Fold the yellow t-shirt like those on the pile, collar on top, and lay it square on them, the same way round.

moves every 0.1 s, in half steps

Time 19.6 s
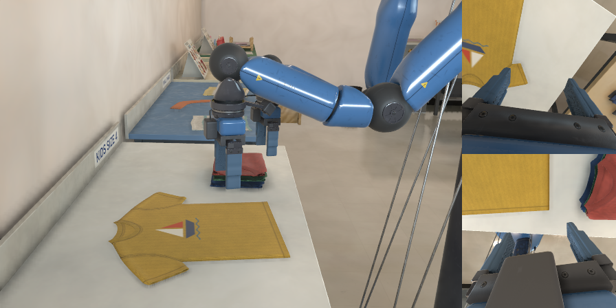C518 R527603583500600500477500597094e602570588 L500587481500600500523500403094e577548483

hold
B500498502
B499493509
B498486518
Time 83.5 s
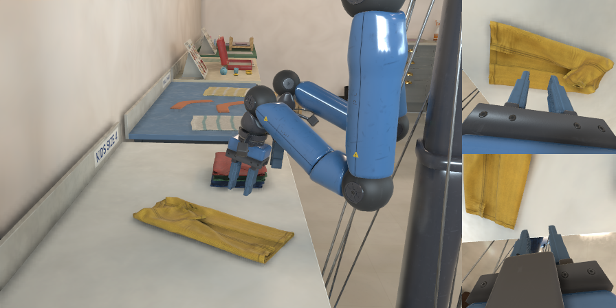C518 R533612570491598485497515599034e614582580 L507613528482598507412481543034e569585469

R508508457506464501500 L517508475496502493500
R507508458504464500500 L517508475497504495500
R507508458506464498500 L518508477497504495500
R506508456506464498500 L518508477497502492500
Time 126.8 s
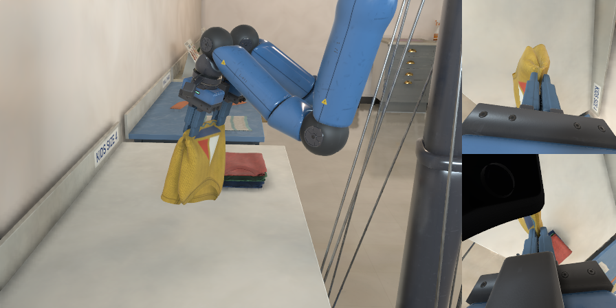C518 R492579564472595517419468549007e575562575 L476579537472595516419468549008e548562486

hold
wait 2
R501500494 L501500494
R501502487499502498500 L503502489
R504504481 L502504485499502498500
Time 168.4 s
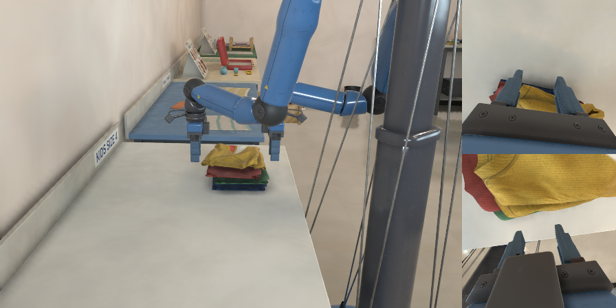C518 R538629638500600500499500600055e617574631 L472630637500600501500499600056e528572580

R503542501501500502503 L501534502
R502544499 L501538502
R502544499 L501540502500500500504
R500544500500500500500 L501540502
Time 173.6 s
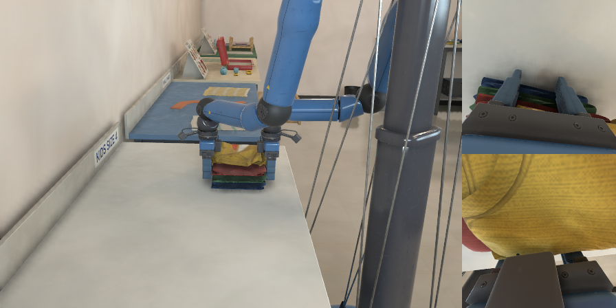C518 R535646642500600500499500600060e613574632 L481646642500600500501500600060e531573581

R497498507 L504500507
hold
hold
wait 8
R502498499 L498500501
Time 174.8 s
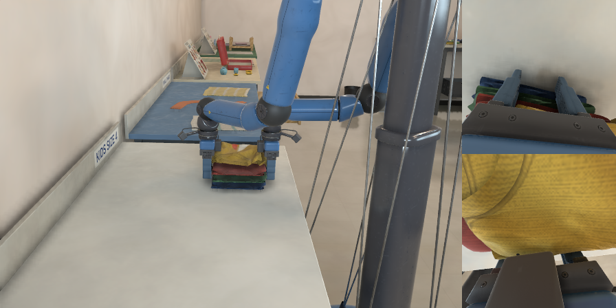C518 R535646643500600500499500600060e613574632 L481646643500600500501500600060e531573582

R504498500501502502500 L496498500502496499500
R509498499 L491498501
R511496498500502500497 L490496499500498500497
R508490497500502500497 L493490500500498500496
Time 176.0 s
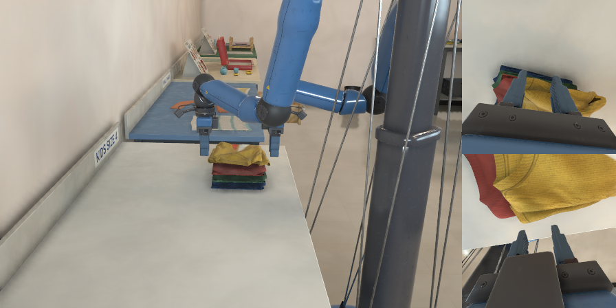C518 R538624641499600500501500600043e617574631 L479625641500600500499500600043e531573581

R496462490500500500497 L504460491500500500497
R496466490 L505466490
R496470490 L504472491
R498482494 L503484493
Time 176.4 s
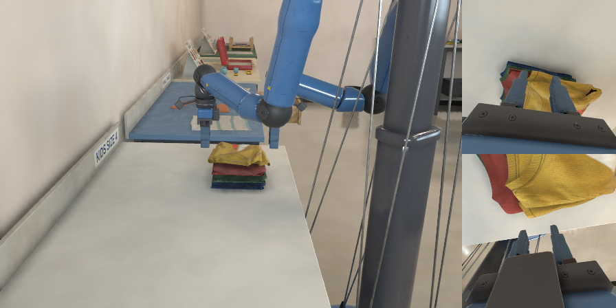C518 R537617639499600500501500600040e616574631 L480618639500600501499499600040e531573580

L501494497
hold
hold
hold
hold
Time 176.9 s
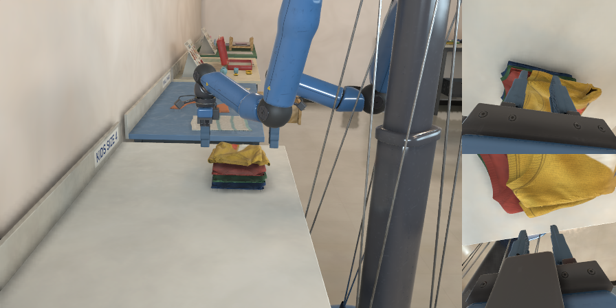C518 R537617639500600500501500600040e615574631 L480617639500600500499500600040e532573580

R492502495 L508502497499500498500
R483506492 L516506495
R476510492501498502500 L521510492500500496500
R472510489499498503500 L522510491501500494500
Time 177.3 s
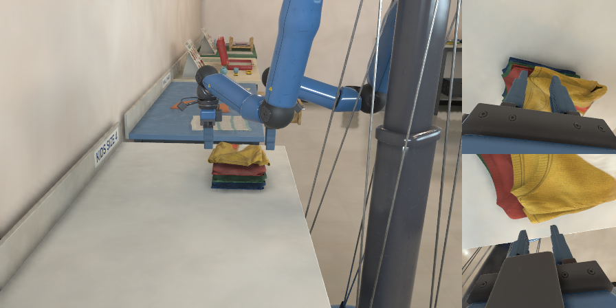C518 R533619638499600500500500600040e613574631 L483619638503600500499500600040e533574578

R470512486 L526512488501500494500
R467512485499500503497 L528512487498500494500
R468512487499500503497 L528510487498500494500
R472510489 L526510488500500496500
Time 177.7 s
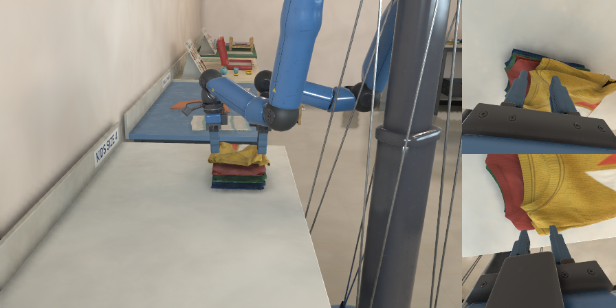C518 R526622635498600500500500600037e608573631 L489622635507600500499500600040e536574575

R476508489501500502500 L521510492500500496500
R480506491 L516508495
L511504495
hold
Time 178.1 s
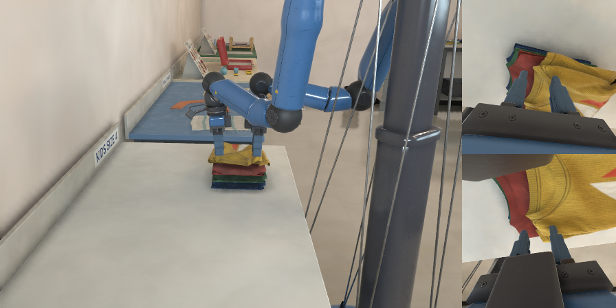C518 R523623633497600500500500600037e604572630 L492623634508600500499500600040e538575573

R502500499
hold
R501500502 L498500501500502500497
R507500507 L493500507
R516500514500498500497 L485500514501500502500
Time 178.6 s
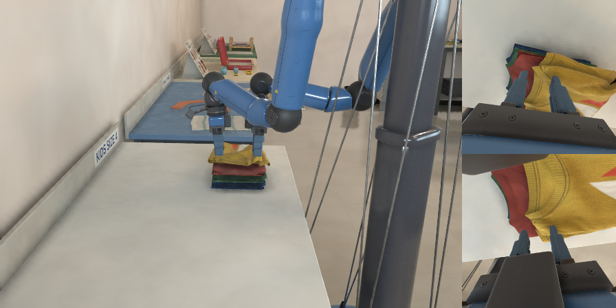C518 R523623634497600500500500600037e605572631 L491623635508600500500500600037e537575574

R522502519499498498500 L481502519500500504500
R523504521499500498495 L481502522502500506496
R524506523501500497500 L479504523502500506500
R523508521501500497500 L479506520500500507500
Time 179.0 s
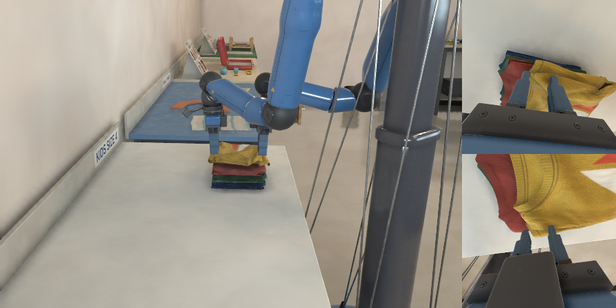C518 R528624638498600500499500600032e609573632 L487624639505600500500500600033e534574577

R517510520499500498500 L483510518
R512514519 L488514515500500504497
R509518514 L490518511500500504500
R506520510502500499497 L494520506
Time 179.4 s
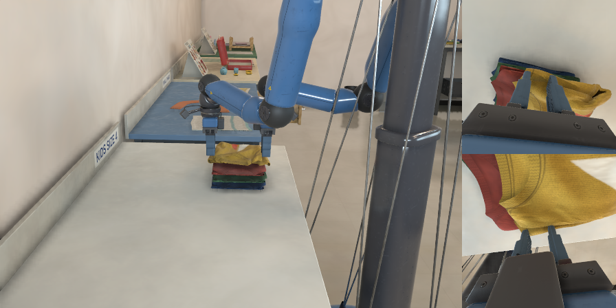C518 R531627642499600499499501600032e611573632 L484627642501600500500500600030e533573580

R503518505 L498518504501500502500
R501516502500500500496 L501516502
R500514500500500500508 L500514500
R499512498 L502510499
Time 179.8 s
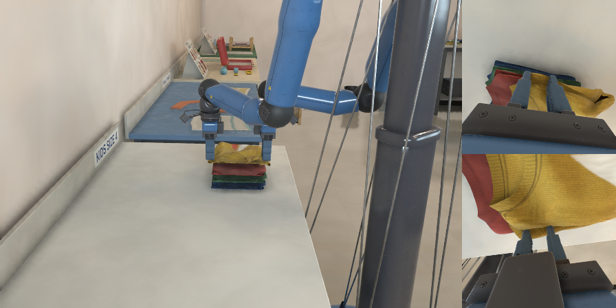C518 R532631643500600500499500600028e611573632 L484631643501600500500500600030e533573580

L502506499
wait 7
L500504500
hold
hold
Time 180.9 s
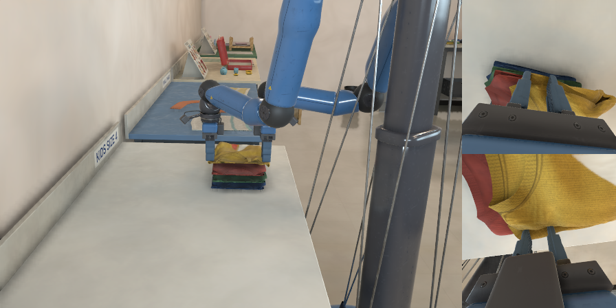C518 R532631643500600500499500600030e611573632 L484631643500600500500500600030e533573580

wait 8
R498500501
R497500499 L503504501
R494502499 L504504500
R493502500 L507504500
R493500500 L509504499
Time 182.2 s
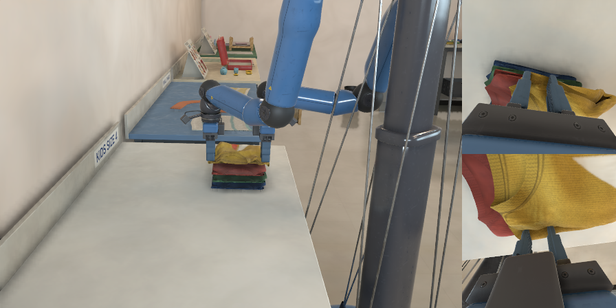C518 R531631643500600500499500600030e610573632 L484631643500600500500500600030e533573580

R493500500 L509504499
R493502500 L509504499
R491502501 L509504499
L509504499
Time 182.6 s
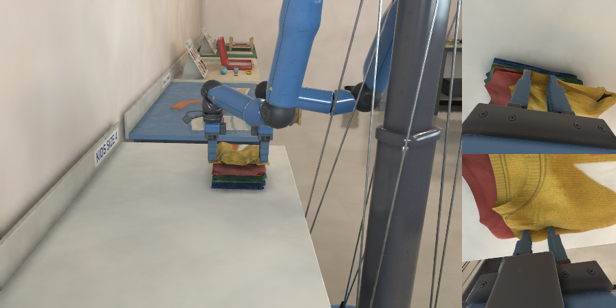C518 R529631643500600500499500600030e609573632 L486631643500600501500499600030e534574579

R494502502 L509504499
R494502502
L504504500
hold
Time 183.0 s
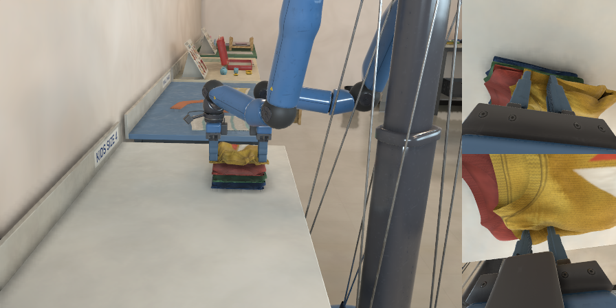C518 R528631643500600500499500600030e608572633 L487631643500600501500499600030e534574579

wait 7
R497502499 L504504500
L506504498
R496502500 L509504499
R493502500 L509504499
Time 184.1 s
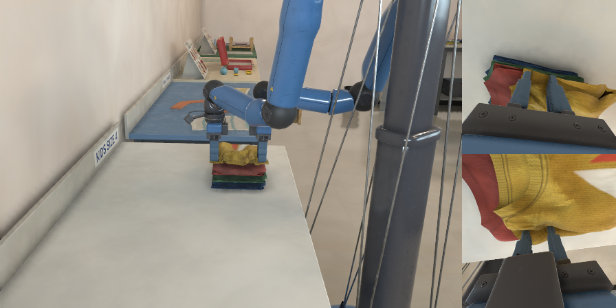C518 R528631643500600500499500600030e607572633 L487631643500600501500499600030e535574578

R491502501 L511504498
R491502501 L511506498
R491502501 L509504499
R493504500 L509504499
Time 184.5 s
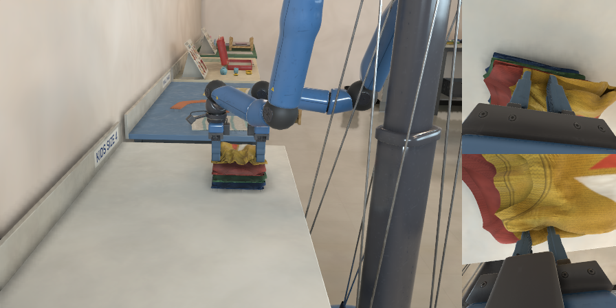C518 R526631643500600500499500600030e605572633 L489631643500600501500499600030e535574578

R493504500 L509506499
R493502500 L507504500
hold
hold
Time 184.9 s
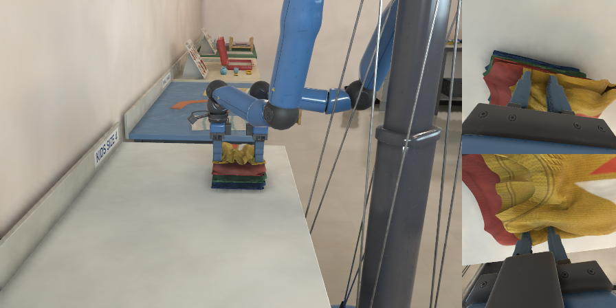C518 R525631643500600500499500600030e604572633 L490631643500600501500499600030e536574577

hold
L503504498
hold
R498498501 L502502499
R498494501 L502498499
R500490500 L502492499
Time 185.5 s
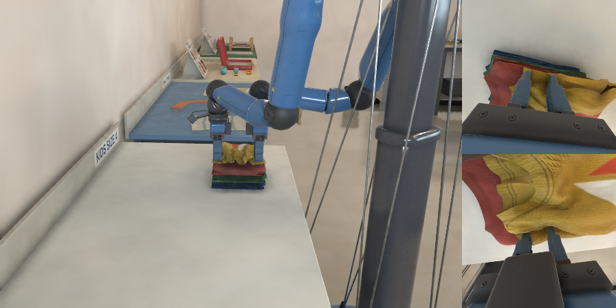C518 R525631643500600500499500600030e604572633 L490631643500600500500500600030e536574577

R500486500500502500500 L502488499
R502484499 L501482497499500498500
R502480496498500501503 L500478496498500497503
R504478491499500503500 L499478491500500496500
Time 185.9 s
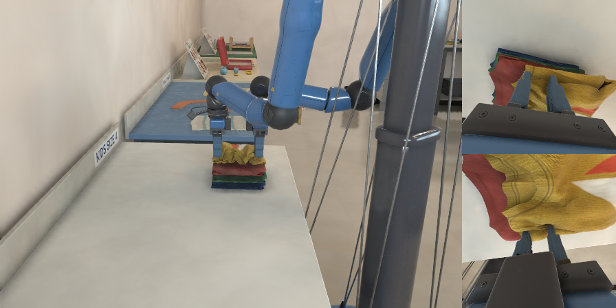C518 R525627642499600499500501600030e605572633 L490627642502600500500500600031e535574578

R503478489499500503505 L497478488500500496505
R500482486 L498482482500500496500
R499486479501500502500 L500486481500500496500
R497490476 L503490479
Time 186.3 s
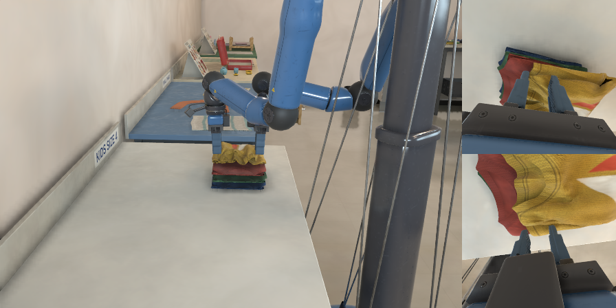C518 R525623639498600500500500600035e606572632 L490623639505600500500500600035e536574576

R494492475499500503503 L505492478501500497503
R492494476 L505496478501500497500
R493498478 L504498481501500497500
R496500486 L501500487
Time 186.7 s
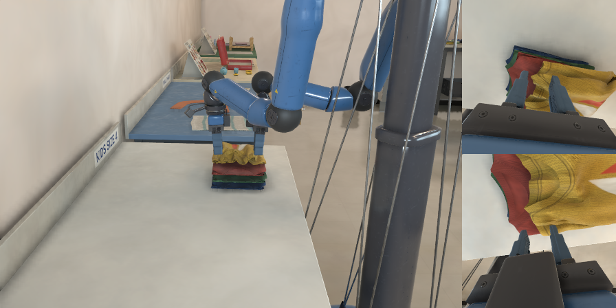C518 R524622633496600499500501600038e606572631 L491622634507600500500500600038e537575573

hold
hold
hold
hold
R505500508 L496500509498500501500
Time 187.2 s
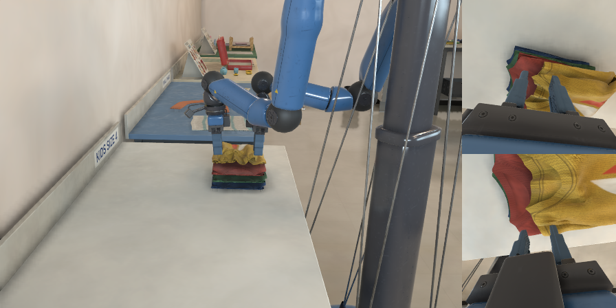C518 R524622633496600499500501600038e605572631 L491622634507600500500500600038e537575573

R509502518502500499496 L492500517499500503496
R513504525501500497500 L489504524500500504500
R515508528500500496494 L487508527499500506494
R514510526 L487510527500500507500
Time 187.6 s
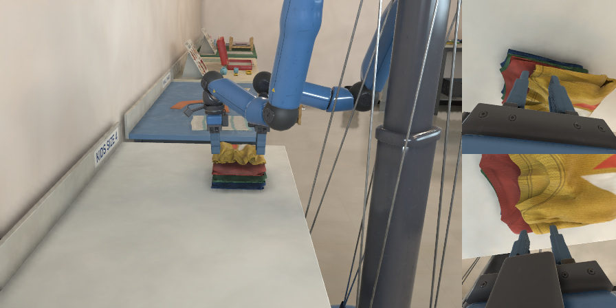C518 R526623637498600500500500600038e607572632 L489623638505600500500500600036e535574577

R512514523502500496500 L489512524502500506500
R510518520 L493516519500500504500
R507522515 L495522515500500504500
R505522508 L496522509
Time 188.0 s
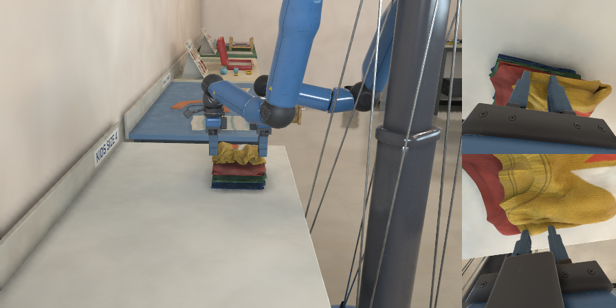C518 R528627643500600500500500600032e608573633 L486627643500600499500501600032e534574579

R502520503500500500497 L499520503
R498516501500500500497 L500516500
R497512499 L502512499
R499506498500500500496 L502506499500500500497
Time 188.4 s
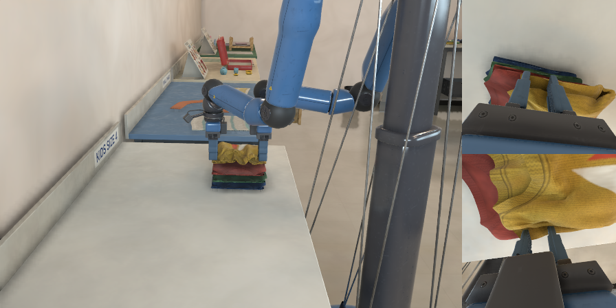C518 R528631643500600500500500600029e608572633 L486631644500600500500500600032e534574579

hold
L500500500
hold
hold
R500500500500500500503
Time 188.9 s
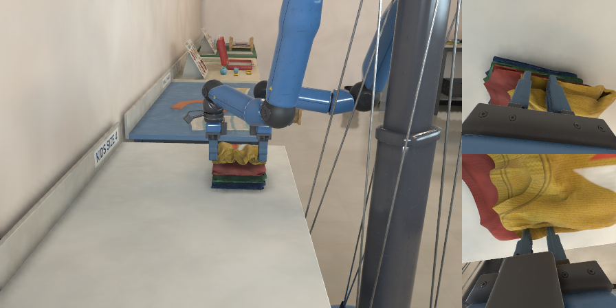C518 R528631643500600500500500600028e608572633 L486631643500600500500500600029e534574579

hold
hold
hold
R500500500500500500497
hold
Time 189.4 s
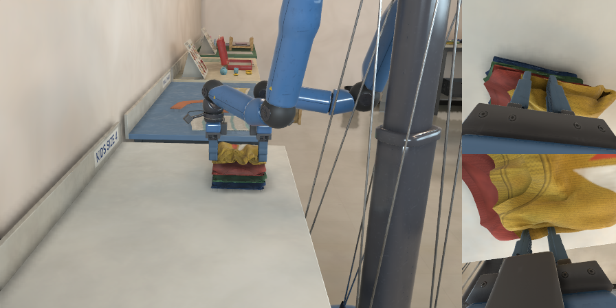C518 R528631643500600500500500600031e608572633 L486631643500600500500500600029e534574579

hold
R500500500500500500509 L500502500
hold
L500500500
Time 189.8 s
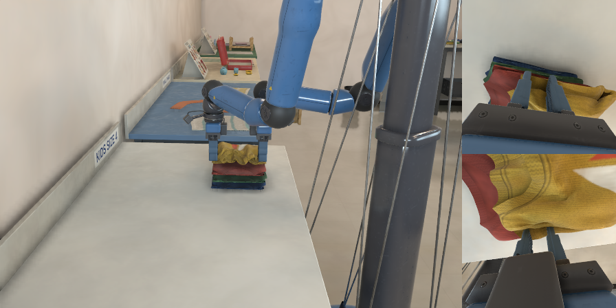C518 R528631643500600500500500600030e608572633 L486631643500600500500500600029e534574579

hold
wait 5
R501502497 L501500497
L501502494
R501500494 L500502493
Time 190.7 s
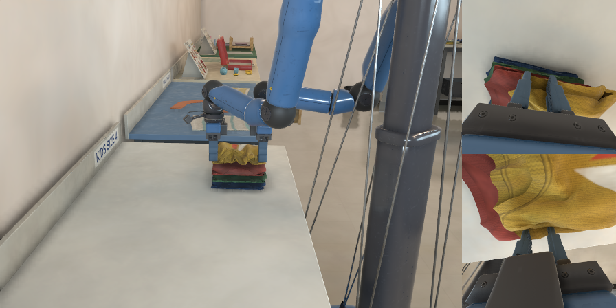C518 R528631643500600500500500600030e608572633 L486631643500600500500500600029e534574579

R500498493 L499500491
R500500493 L501500490
R500500493 L501502490
R500500493 L499500491
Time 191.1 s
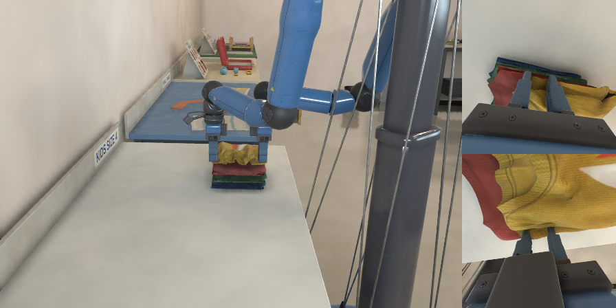C518 R529631641500600500500500600030e608573632 L486632641500600500500500600029e535574578

R500500496 L500500493
hold
R499500498
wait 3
R502502499 L500502500
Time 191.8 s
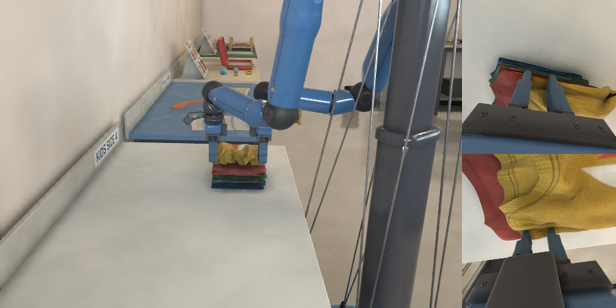C518 R528631641500600500500500600030e608573632 L486632640500600500500500600029e535574577

L500504500
R500502500
R500504500 L499504498
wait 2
L500506500
R500504500500500500500
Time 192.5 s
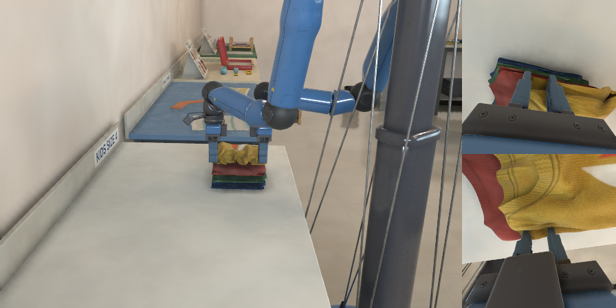C518 R528632641500600500500499600030e608573632 L486632640500600500500500600029e535574577

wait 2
R499502498
R500504496 L500504496
R500504496 L500504493
R500502493 L499506491
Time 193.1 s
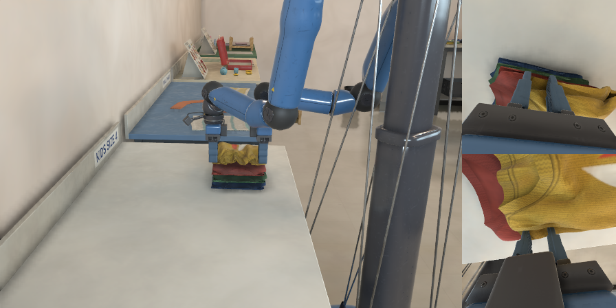C518 R528632640500600501500499600030e608573632 L486632640500600500500500600029e535574577

R502504492 L501506490
R502504492 L501506490
R500502493 L500506488
R499504491 L500506488
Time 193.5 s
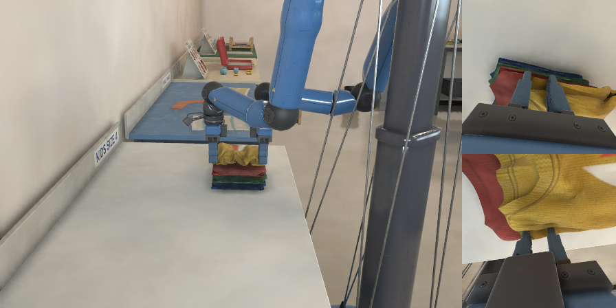C518 R529632639500600501500499600030e608573632 L486632639500600500500500600029e536574576

L499506491
R500504496
hold
hold
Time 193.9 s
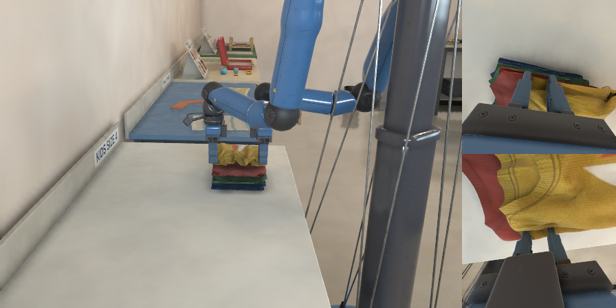C518 R528632638500600501500499600030e608573631 L486632638500600500500500600029e536574575

hold
R501496497 L500500496
R501490497 L500492496500500500500
R499488498502500499500 L500490496503498501500
R499488498503500498503 L501490497504498500500
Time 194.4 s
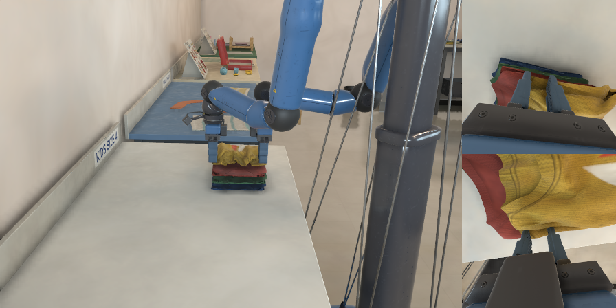C518 R529630638500600501500499600030e608573631 L486631637500600501499499600029e537575575

R499492491506500498500 L501490494507500500500
R499494484510500501504 L503494489508500502503
R500496481510500501500 L503498486510500501500
R500498481510500501500 L501498487512500500500
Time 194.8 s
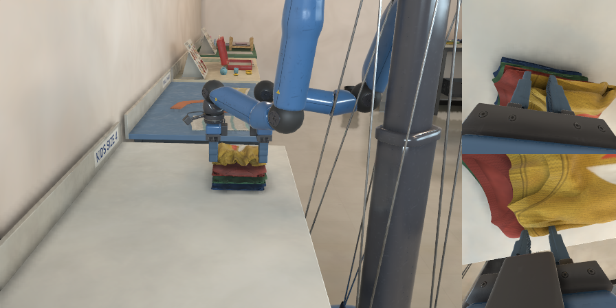C518 R528629636500600506500494600034e608573630 L487629636500600506499494600029e539575571

R499502487507500500500 L501502490
R500506493504500500500 L501506494504500500500
R499510498 L501510497
R500512500502500499500 L499512498503500501500
